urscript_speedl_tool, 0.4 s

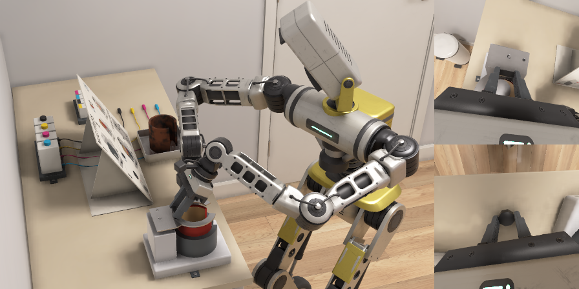R -68 1335 1611, 0 100 0, 47 0 -88, 33. L -103 1188 1400, -54 82 -18, -30 1 95, 29. Base. Camera 1355, 0 57 82, 100 -1 0

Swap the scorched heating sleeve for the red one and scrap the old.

speedl(in_tool([0.000, 0.000, -0.020, 0.00, 0.00, 0.01]), a=5) # right
rq_move(255) # right
speedl(in_tool([-0.006, 0.002, 0.006, 0.00, 0.00, 0.00]), a=5) # left
rq_move(255) # left
set_base([0.000, 0.000, 0.000])
